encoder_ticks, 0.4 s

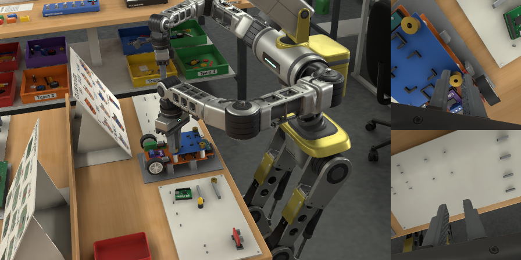R joints 125 74 -118 114 -80 91 49, 378 -342 151, 0 0 -100, -19 -98 0, 23. L joints 91 19 -92 90 -89 88 -164, 451 33 89, 0 0 -100, 82 58 0, 18. Torso joints 402. Base. Camera 769 1293 948, -25 -81 -53, -95 32 -5
3466,2887,706,3343,1142,3087,2601,23,3085,2260,1002,3066,1038,3055,182,18,402,0,0,2048

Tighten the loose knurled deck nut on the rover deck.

3466,2887,706,3343,1142,3087,2600,23,3085,2260,1002,3066,1038,3055,154,12,402,0,0,2048
